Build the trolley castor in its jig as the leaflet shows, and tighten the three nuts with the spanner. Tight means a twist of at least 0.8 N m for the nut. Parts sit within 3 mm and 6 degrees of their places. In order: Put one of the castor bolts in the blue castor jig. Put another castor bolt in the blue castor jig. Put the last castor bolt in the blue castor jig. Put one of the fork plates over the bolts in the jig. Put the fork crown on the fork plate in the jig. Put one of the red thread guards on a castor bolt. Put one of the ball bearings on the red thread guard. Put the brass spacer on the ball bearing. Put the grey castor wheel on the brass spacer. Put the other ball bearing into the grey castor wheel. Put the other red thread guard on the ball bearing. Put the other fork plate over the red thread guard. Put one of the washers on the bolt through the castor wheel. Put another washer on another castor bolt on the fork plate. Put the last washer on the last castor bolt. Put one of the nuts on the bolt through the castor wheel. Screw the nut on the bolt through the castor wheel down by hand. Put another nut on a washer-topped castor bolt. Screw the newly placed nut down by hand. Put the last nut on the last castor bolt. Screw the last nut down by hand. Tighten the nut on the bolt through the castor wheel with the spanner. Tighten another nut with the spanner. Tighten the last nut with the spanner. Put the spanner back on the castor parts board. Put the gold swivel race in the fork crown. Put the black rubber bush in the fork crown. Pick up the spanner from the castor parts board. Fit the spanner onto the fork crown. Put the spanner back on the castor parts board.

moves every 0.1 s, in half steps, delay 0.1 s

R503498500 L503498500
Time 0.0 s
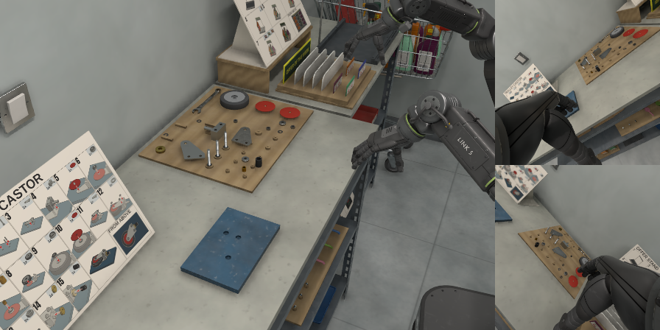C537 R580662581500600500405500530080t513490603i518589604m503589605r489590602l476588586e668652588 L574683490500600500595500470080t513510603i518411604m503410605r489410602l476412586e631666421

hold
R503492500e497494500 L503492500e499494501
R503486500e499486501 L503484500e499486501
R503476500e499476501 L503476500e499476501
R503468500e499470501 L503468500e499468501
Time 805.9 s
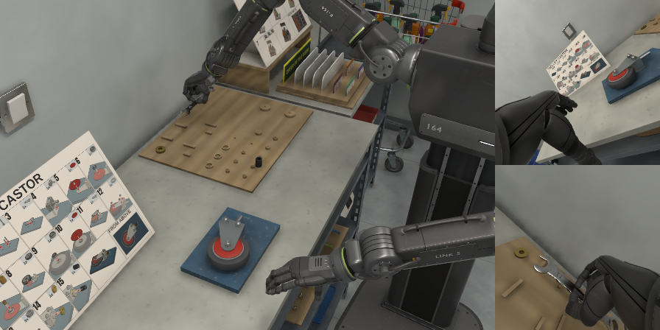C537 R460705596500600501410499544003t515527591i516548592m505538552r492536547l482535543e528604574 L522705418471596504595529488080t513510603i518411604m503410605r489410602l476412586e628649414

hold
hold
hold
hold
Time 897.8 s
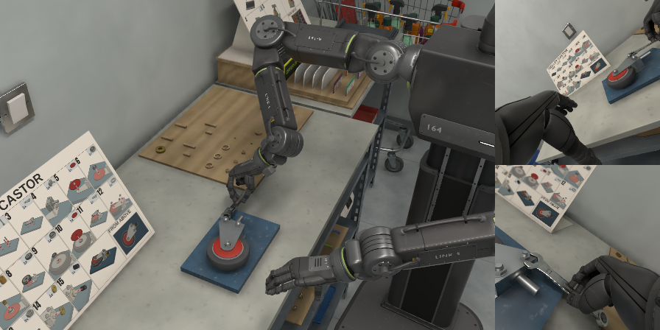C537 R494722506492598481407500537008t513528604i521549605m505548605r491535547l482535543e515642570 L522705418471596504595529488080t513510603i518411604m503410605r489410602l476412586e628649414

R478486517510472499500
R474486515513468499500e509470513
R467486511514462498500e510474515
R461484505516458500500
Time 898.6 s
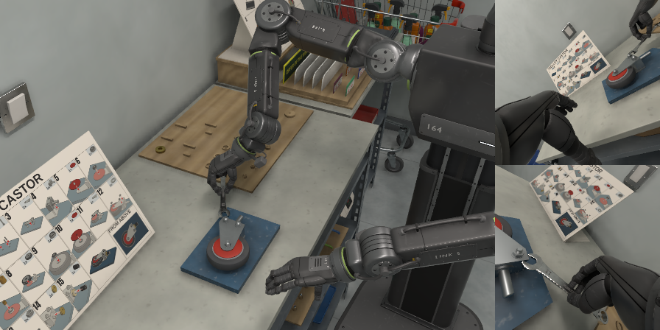C537 R482718509498600497400497492000t513536602i520544604m505544603r491535547l482535543e518632574 L522705418471596504595529488080t513510603i518411604m503410605r489410602l476412586e628649414

R451490484508442503500t502512495m500495498
R452494481504440502500t502511495
R512500505497512500500t499494504i500499501m500501503r500498509l500498507
R532500512t499496504m500500503
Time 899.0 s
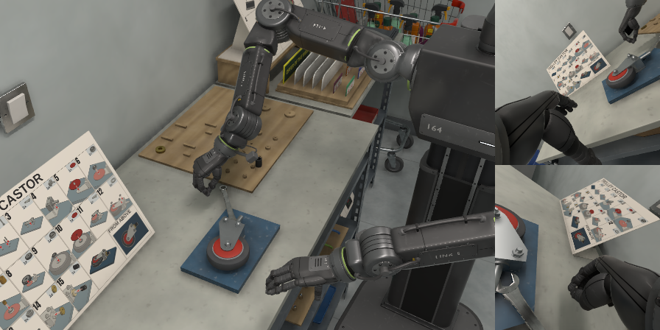C537 R473717506497600501409497459000t513539601i520543604m505542603r492536547l482535543e518630574 L522705418471596504595529488080t513510603i518411604m503410605r489410602l476412586e628649414

hold
Rt500503499i499497499m500498499r500500501
Rt501514494i497492497m500493496r500500498l501500499
R506502500500502503500t501515493i497492497
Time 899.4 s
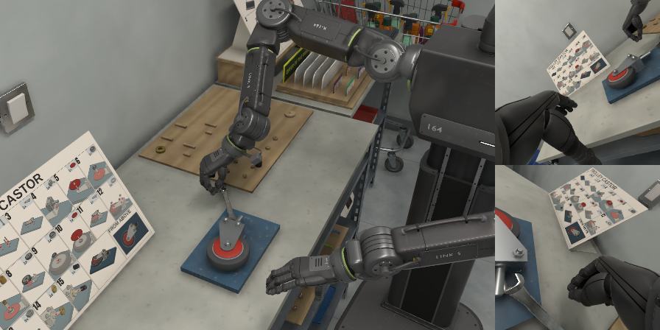C537 R478717508497600500403497475000t513536604i520543605m505542605r492534555l482533550e518630574 L522705418471596504595529488080t513510603i518411604m503410605r489410602l476412586e628649414

R514506498495506507500t500502498i500501500m500503499r500500499
R527510497488510513500t499485501i501514501m501516501r500500501l500500501
R540514494480514520500t499476501i501522500m500520501r500500502
R544516493479516524500t499478501i500518500m499519501
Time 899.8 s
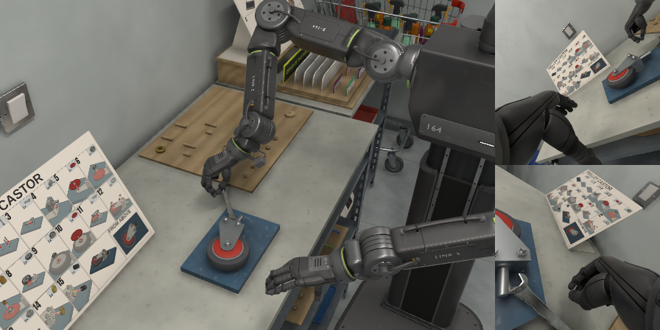C537 R480718507492600496403491479007t513531604i520551606m506550605r492534554l482533549e518631574 L522705418471596504595529488080t513510603i518411604m503410605r489410602l476412586e628649414

R542514493479516521500i499511499m499511500
R534512494483512517500t500495500
R520506496490508509500m500502500
hold
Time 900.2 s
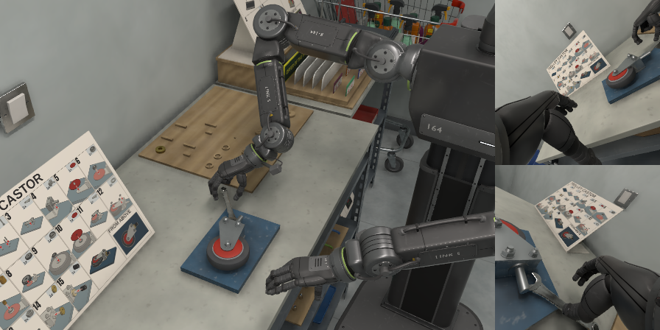C537 R486721506479597485403477490039t512514604i520566605m505565605r492534556l482533550e517636573 L522705418471596504595529488080t513510603i518411604m503410605r489410602l476412586e628649414

hold
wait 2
R503498500t500496501i499504501m500494498
Rt500489501i497513501m499482488
Rt500482500i495517500m499474472
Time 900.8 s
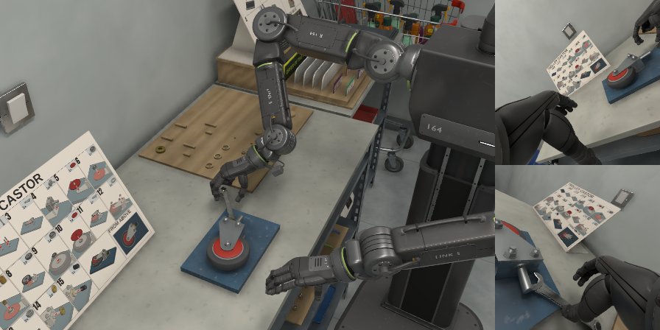C537 R486721506478596485403477491042t512511605i519569606m505561604r492534556l482533550e517637573 L522705418471596504595529488080t513510603i518411604m503410605r489410602l476412586e628649414

Rt501481498i495517498m500479466
Rm501490475
Ri498505498m501498489
Rm500499495
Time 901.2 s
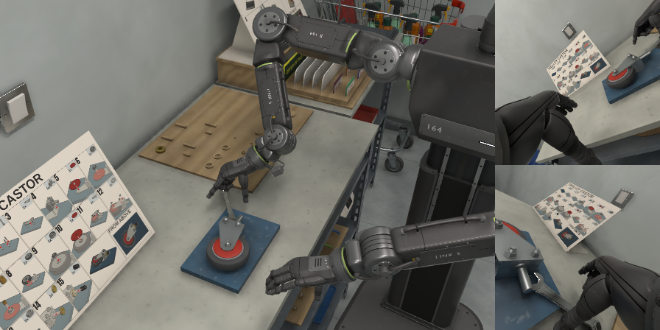C537 R486721506478596485403477491059t513491604i514588604m505536568r492534556l482533550e517637573 L522705418471596504595529488080t513510603i518411604m503410605r489410602l476412586e628649414

Rt500499500m500500496
Rt500503501i500497501
Rt500508501i500492498
R503500500t500511497i500488491m500500499
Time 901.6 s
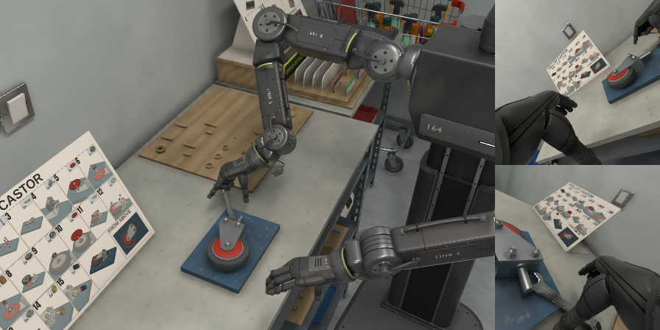C537 R486721506478596485403477491057t513491604i513585605m505536563r492534556l482533550e517637573 L522705418471596504595529488080t513510603i518411604m503410605r489410602l476412586e628649414

R503502500500498500500t500512491i500489488
R503504500t500511487i500491488
R503504503500496500500t500510489i501490494
R503508503t500511494i501490498
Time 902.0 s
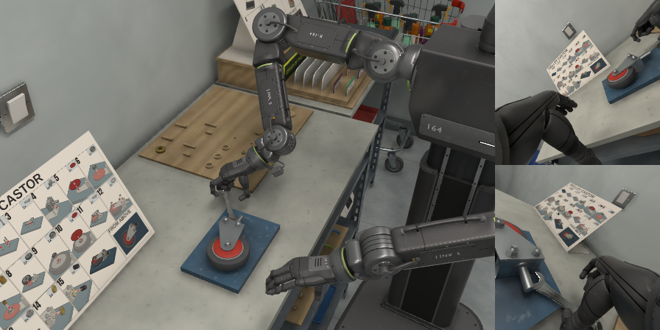C537 R486722505478596484403477490032t514507594i513568592m505536562r492534556l482533550e517637573 L522705418471596504595529488080t513510603i518411604m503410605r489410602l476412586e628649414

R503510503500496500500t500511498i500495500
R503514500500494500500t500505499i500495500
R503520500499492499500
R503524500499492499500
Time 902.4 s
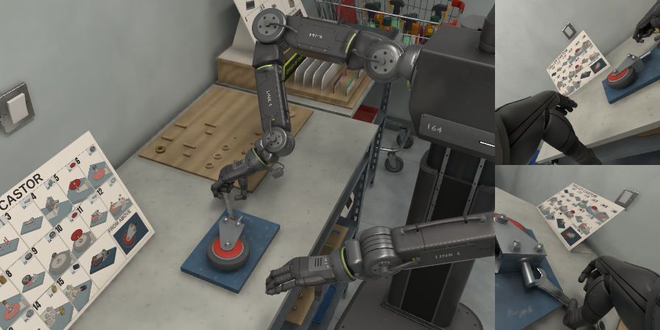C537 R486724506479596484404477487018t513518590i514560592m505536562r492534556l482533550e517638573 L522705418471596504595529488080t513510603i518411604m503410605r489410602l476412586e628649414

R503526500499494499500t501500500
R501526501t500501500
R501524501t500502500
R501522501t500501500i500498499
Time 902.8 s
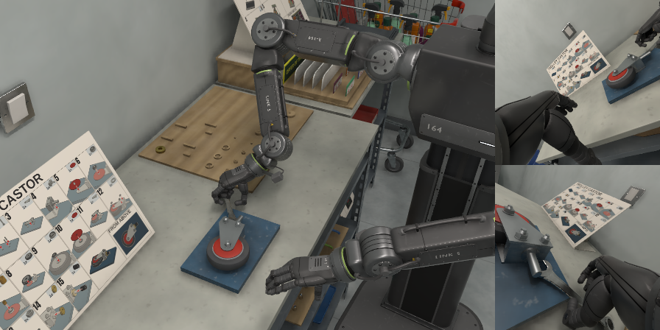C537 R486729506480596482404478484017t514518590i514558591m505536562r492534556l482533550e516640572 L522705418471596504595529488080t513510603i518411604m503410605r489410602l476412586e628649414

R501516501i500499500
R501510501t500501500i500499500
Ri500501500
Rt500501500i500501500
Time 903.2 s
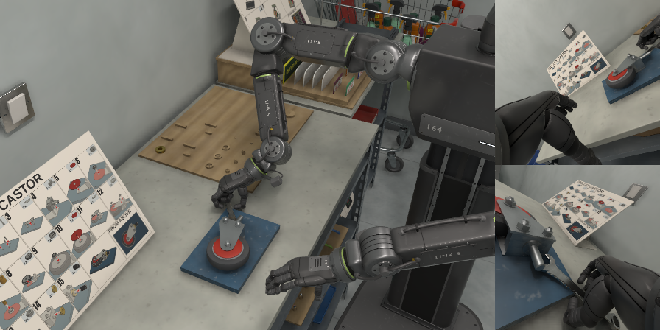C537 R486732506480596482404478484015t514519590i514557591m505536562r492534556l482533550e516643571 L522705418471596504595529488080t513510603i518411604m503410605r489410602l476412586e628649414

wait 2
Rt500503500i500496500
Rt501505500
Ri501495500
Ri501495500
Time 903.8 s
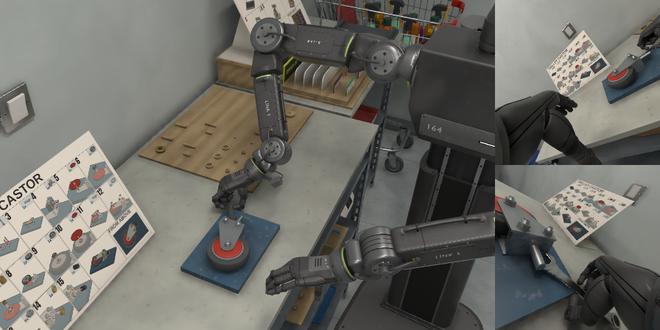C537 R486732506480596482404478484009t514523590i514555591m505536562r492534556l482533550e516643571 L522705418471596504595529488080t513510603i518411604m503410605r489410602l476412586e628649414

Rt500497500i501495500
Ri500495500
Ri500495500
Ri500495500
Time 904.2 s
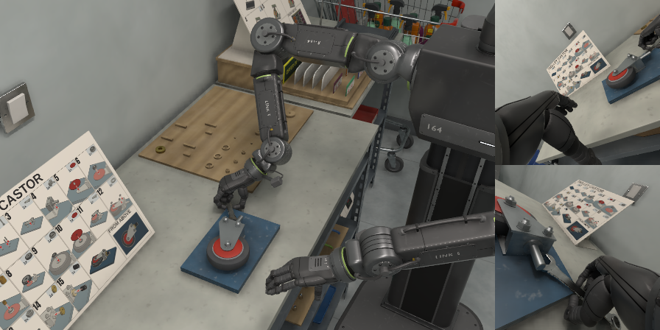C537 R486732506480596482404478484008t514522590i515549592m505536562r492534556l482533550e516643571 L522705418471596504595529488080t513510603i518411604m503410605r489410602l476412586e628649414

Rt500501500i500499499
R504500502t500504499i501497498m500500498r500500498l500500498
Rm500500497
Rt501504499i501496498r500500497
Rt500502500m500500497l501500498
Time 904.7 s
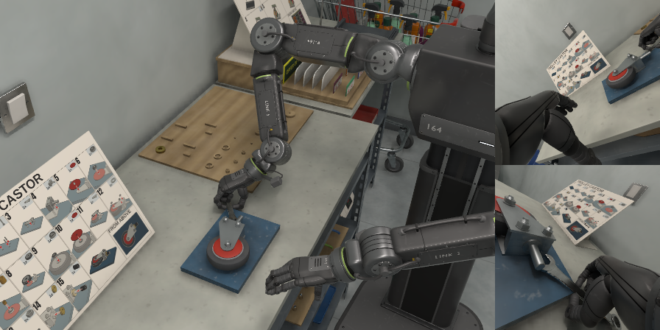C537 R486732506480596482404478484005t514524590i516548592m505536560r492534554l482533548e516643571 L522705418471596504595529488080t513510603i518411604m503410605r489410602l476412586e628649414

Ri500495498r500500498
Rm500500497r500500498l501500498
Rr500500498l500500498
Ri501496498
Rm500501499r500501499l500501499
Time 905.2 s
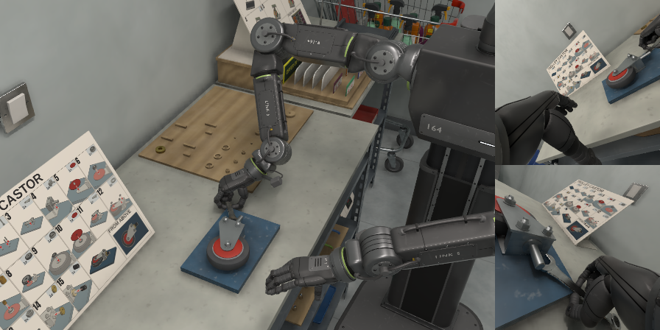C537 R486732506480596482404478484004t514525590i515548592m505536556r492534550l482533545e516643571 L522705418471596504595529488080t513510603i518411604m503410605r489410602l476412586e628649414

hold
R503496500
R501496501
R500496503r500501499
R500496506t500500499
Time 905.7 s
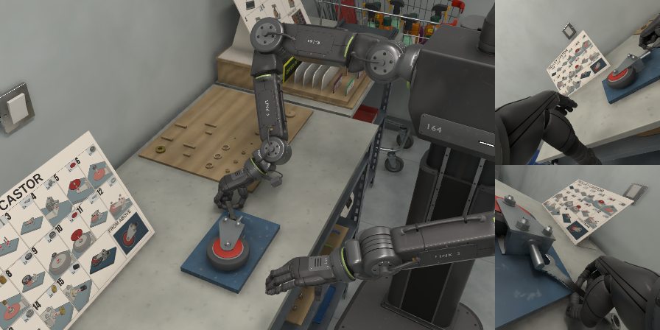C537 R486732506481597482404478484005t514525590i516548592m505537555r492534550l482534545e516643572 L522705418471596504595529488080t513510603i518411604m503410605r489410602l476412586e628649414

R498496510i500497498m500500501
R495496512i500498499r500500501l500500501
R493494514
R493494514m500500501
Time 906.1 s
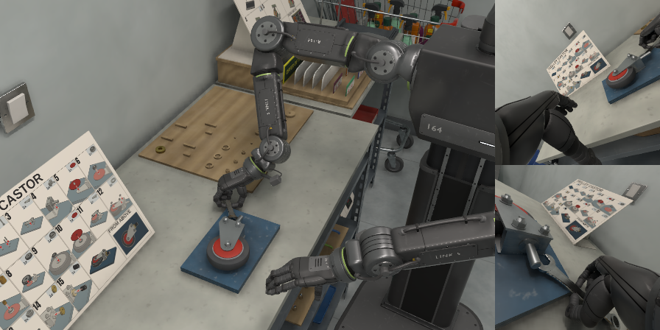C537 R485732507481596482404478484005t514525590i515547591m505537556r492535549l482534545e516642572 L522705418471596504595529488080t513510603i518411604m503410605r489410602l476412586e628649414

R493494514
R495492512
R496488511
R498486510
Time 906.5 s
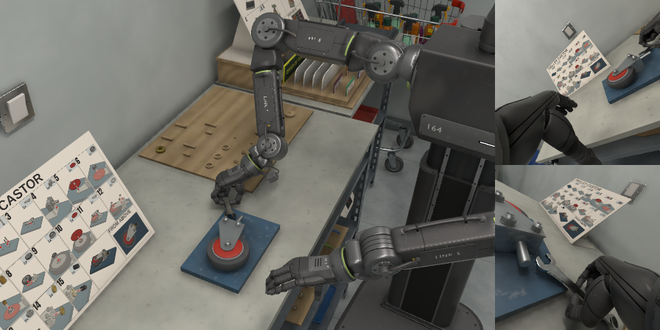C537 R484731509480596482404478484005t514525590i515548592m505537557r492535550l482534546e517639573 L522705418471596504595529488080t513510603i518411604m503410605r489410602l476412586e628649414

R498486507
R501486504t500502500i500497499
Ri501496499
R503492500t501503499i501496498
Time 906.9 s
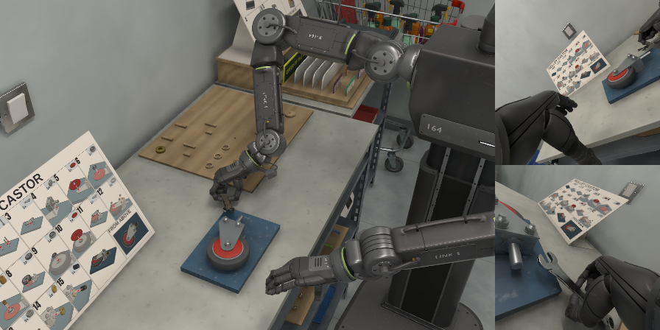C537 R483729511480596482404478484005t514525590i515548592m505537557r492535550l482534546e517637573 L522705418471596504595529488080t513510603i518411604m503410605r489410602l476412586e628649414

Rt501504498i501494497m500500499
Rr500500499l500500499
Ri501495498
Rm500500499
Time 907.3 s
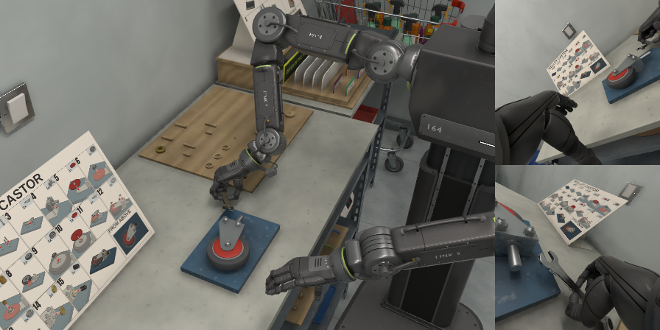C537 R483729511480596482404478484004t515525590i515547592m505537556r492535550l482534546e517636573 L522705418471596504595529488080t513510603i518411604m503410605r489410602l476412586e628649414

Rt500503499
hold
hold
R500498500501500499500
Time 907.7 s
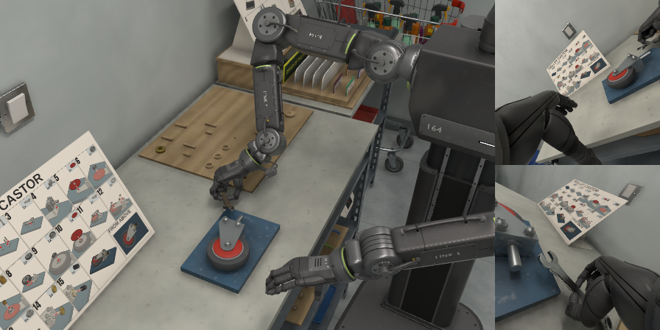C537 R483729511480596482404478484004t515526591i516547592m505537555r492535549l482534545e517636573 L522705418471596504595529488080t513510603i518411604m503410605r489410602l476412586e628649414

R496498501
R489498499503500497500
R483498499504500496500
R477500499507500493500
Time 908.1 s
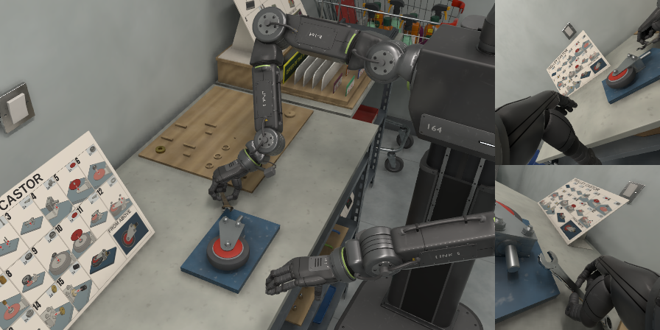C537 R482729511481597483404479484004t515525591i516547592m505537555r492535549l482534545e517637573 L522705418471596504595529488080t513510603i518411604m503410605r489410602l476412586e628649414

R473500497507500493500
R472498495508500491500
R470498497508502491500
R469498495508502491500
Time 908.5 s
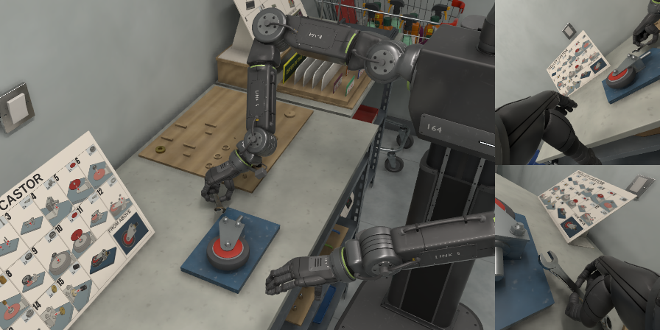C537 R477729510486598488403484483004t515525591i516547592m505537555r492535549l482534545e517637573 L522705418471596504595529488080t513510603i518411604m503410605r489410602l476412586e628649414

R468502494508502491500
R469506492509500492500
R471512494509500492500
R475514496509500492500
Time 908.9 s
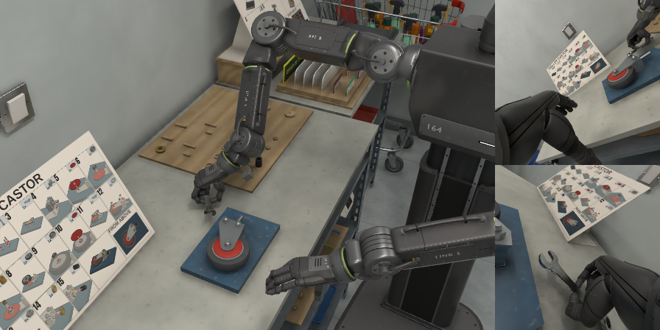C537 R471730509492599493402491484004t515525591i516547592m505537555r492535549l482534545e516640572 L522705418471596504595529488080t513510603i518411604m503410605r489410602l476412586e628649414

R476516497508500491500
R482514497506500492500
R485512498505500493500
R492510499504502496500
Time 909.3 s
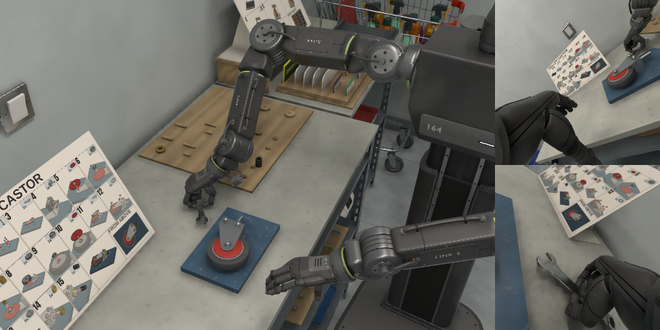C537 R467733509498600498401497483004t515525591i516547592m505537555r492535549l482534545e515644569 L522705418471596504595529488080t513510603i518411604m503410605r489410602l476412586e628649414

R494508500
hold
R503500500500500500500
hold
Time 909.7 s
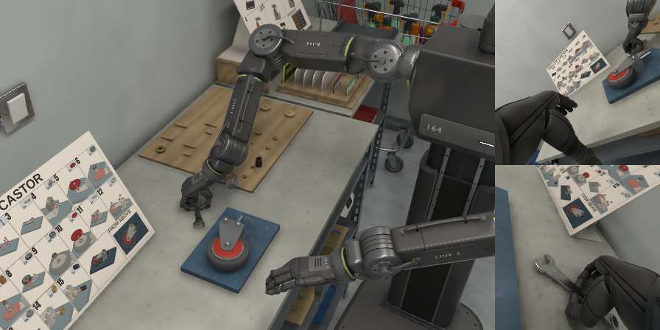C537 R465735508499600500401499484004t515525591i516547592m505537555r492535549l482534545e515647568 L522705418471596504595529488080t513510603i518411604m503410605r489410602l476412586e628649414

hold
Ri500496498
Rt500501500i500499500
Rt500499500i500501500
Rt500498500
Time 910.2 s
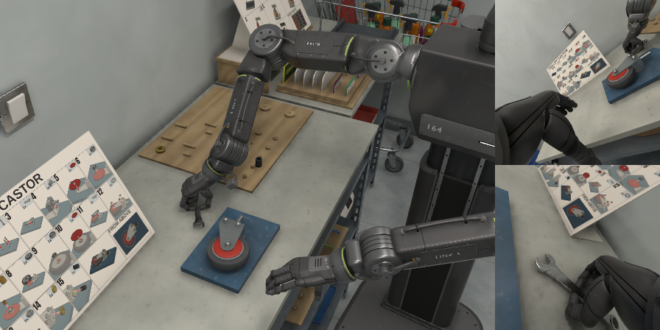C537 R465735508500600500401500484004t515525591i516547592m505537555r492535549l482534545e515647568 L522705418471596504595529488080t513510603i518411604m503410605r489410602l476412586e628649414

Rt500498500i500502500
Rt500497500i500503500
Rt499494500i499508500m500500501r500500501l500500501
Rt499494501i499510500m500499504r500499503
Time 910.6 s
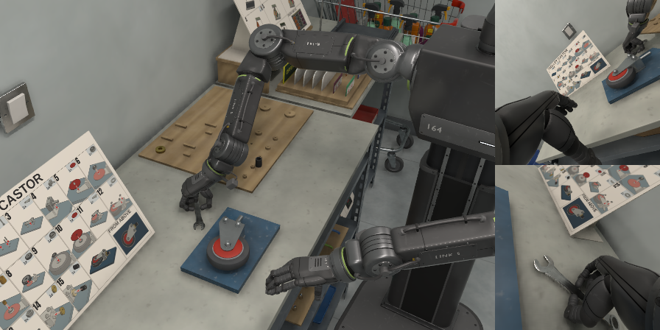C537 R465735508500600500401500484007t515523591i516549592m505537555r492535549l482534545e515647568 L522705418471596504595529488080t513510603i518411604m503410605r489410602l476412586e628649414

Rt499496500i498509500m500500505r500499504l500500501
Ri498506500m500500505r500499504l500500501
Rt500501500i499501500m500500504r500500503l501499504
Rt500506499i501494499m500500501
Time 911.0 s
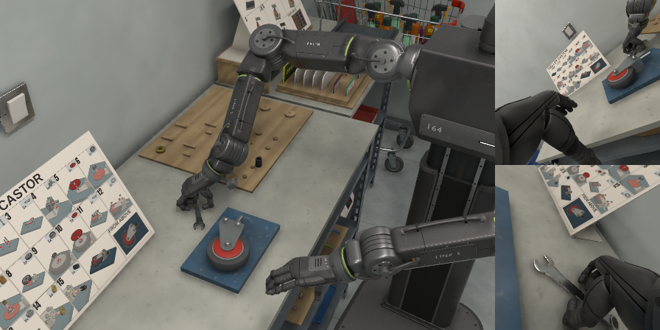C537 R465735508500600500401500484018t514517591i514559591m505537561r492534554l482534546e515647568 L522705418471596504595529488080t513510603i518411604m503410605r489410602l476412586e628649414

Rt501512496i502487495m500500498r499501498l500500501
Rt502517493i503483492r500500497l500500498
Rt501512495i502490495m500500497
Rt500495502i499508504m500500502r500500502l500500501
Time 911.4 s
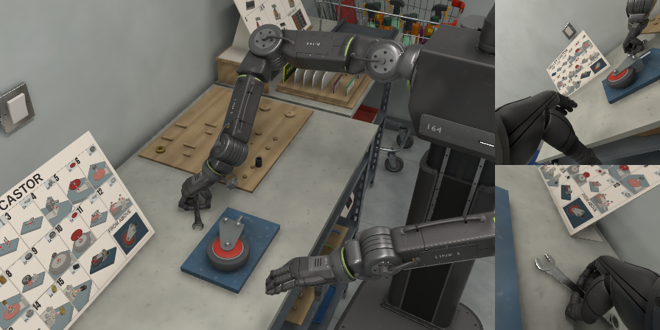C537 R465735508500600500401500484004t514526588i516550588m505537559r492534553l482533548e515647568 L522705418471596504595529488080t513510603i518411604m503410605r489410602l476412586e628649414

Rt500494502i498509504r500500502
R503500503i498510504
Rt500498501i500503501m500500501r500500502l500500501
R503502503i500501500m500500501
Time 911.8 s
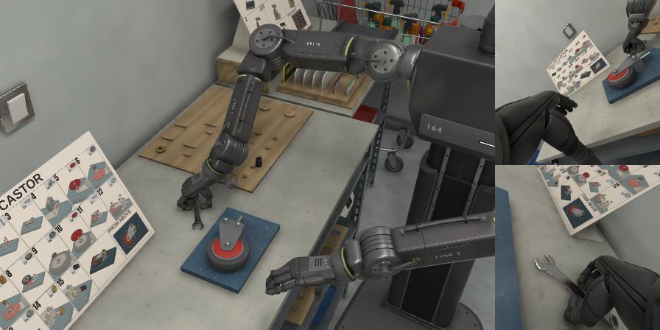C537 R465735508500600500401500484013t514521590i514558592m505536562r492534554l482533549e515647568 L522705418471596504595529488080t513510603i518411604m503410605r489410602l476412586e628649414

R503502503r500500501
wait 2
Rt500505500i500496501
hold
Ri500496501
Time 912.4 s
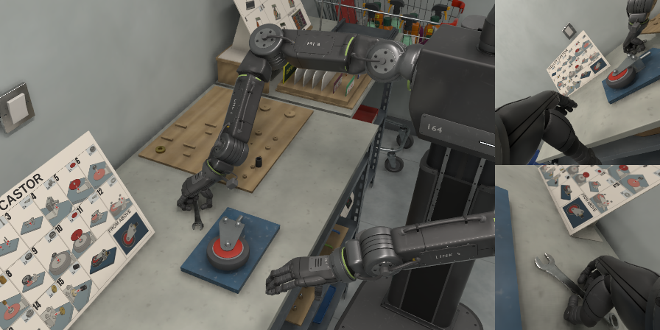C537 R465735509500600500401500484011t515523590i514557591m505536562r492534556l482533550e515647568 L522705418471596504595529488080t513510603i518411604m503410605r489410602l476412586e628649414

Ri500495500
hold
Rt500501500i501496500
Rt500502500i500501500
